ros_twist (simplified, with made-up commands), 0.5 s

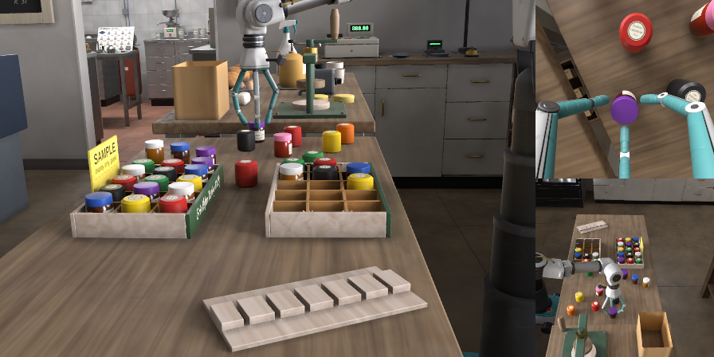R 638 -410 57, -1 0 -100, 72 69 0, 56, tips 0 -34 199, 30 17 199, -30 17 200. Base. Camera 332 1199 351, 16 -95 -27, -99 -16 -3

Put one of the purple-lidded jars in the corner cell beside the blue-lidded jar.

twist: {linear: {x: 0.001, y: 0.000, z: -0.003}, angular: {x: 0.00, y: 0.00, z: 0.00}}
gripper: {position: 0.039}
thumb: {thumb_x: 0.000, thumb_y: 0.012, thumb_z: 0.001}
index: {index_x: -0.011, index_y: -0.008, index_z: 0.000}
middle: {middle_x: 0.009, middle_y: -0.005, middle_z: 0.000}
cmd_vel: {linear: {x: 0.000, y: 0.000}, angular: {z: 0.000}}
